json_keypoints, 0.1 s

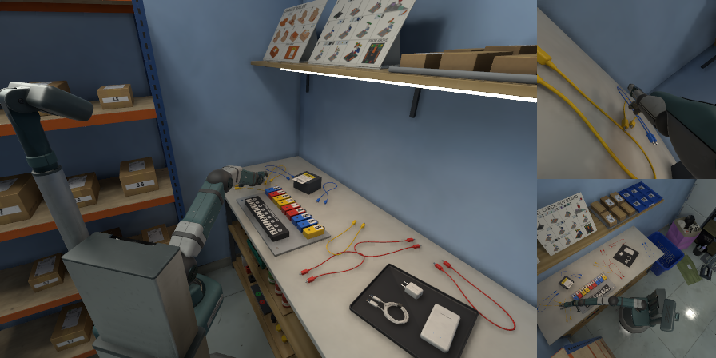R 887 -24 9, 44 -10 -89, 90 7 44, 0, tips 55 104 75, 22 115 120, 4 117 123. Base. Camera -438 -438 742, 86 25 -45, 26 -96 -3
{"arm": {"points": [834.1, -11.5, 115.4, 878.5, -24.4, 4.2, 896.4, -22.9, 13.0], "thumb": [55.5, 103.6, 75.0], "index": [22.0, 114.8, 120.3], "middle": [3.8, 116.6, 123.4]}, "base": [0.0, 0.0, 0.000]}

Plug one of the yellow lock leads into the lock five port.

{"arm": {"points": [841.0, -15.6, 114.9, 883.5, -29.2, 3.0, 901.8, -27.8, 11.6], "thumb": [55.2, 103.1, 75.2], "index": [21.7, 115.1, 120.0], "middle": [3.7, 116.7, 123.3]}}
